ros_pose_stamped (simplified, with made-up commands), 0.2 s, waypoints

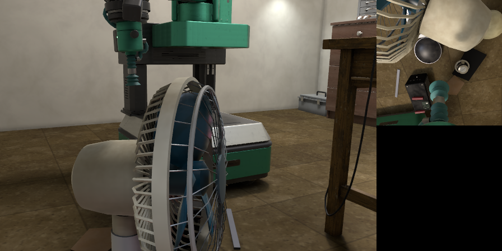R 759 -490 455, 3 4 -100, 0 -100 -4, 40. Camera 1303 -666 500, -87 44 -19, 45 89 1
pose: {position: {x: 0.7588, y: -0.4903, z: 0.4551}, orientation: {x: -1.000, y: 0.000, z: -0.017, w: 0.018}}
gripper: {position: 0.0400}

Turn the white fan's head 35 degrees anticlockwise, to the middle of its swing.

pose: {position: {x: 0.7822, y: -0.5347, z: 0.4461}, orientation: {x: -1.000, y: 0.000, z: -0.019, w: 0.022}}
